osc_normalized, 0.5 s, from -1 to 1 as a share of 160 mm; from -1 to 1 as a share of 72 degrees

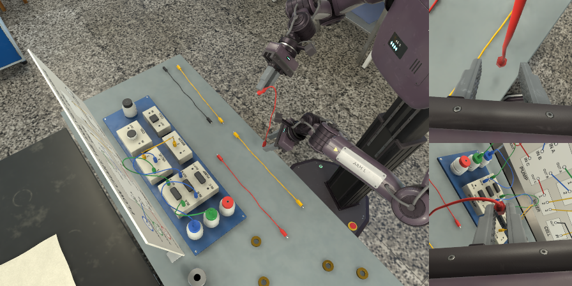R 464 -110 351, 70 50 -51, 65 -16 75, 12. L 412 -74 74, 43 -33 -84, -62 -78 0, 46. Base. Camera 784 443 1046, -16 -50 -85, -96 28 1

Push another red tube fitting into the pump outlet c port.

[0.000, -0.002, 0.000, 0.000, 0.000, 0.000, 0.99, 0.042, -0.043, -0.086, -0.001, -0.004, 0.000, 0.99, 0.000, 0.000, 0.000]
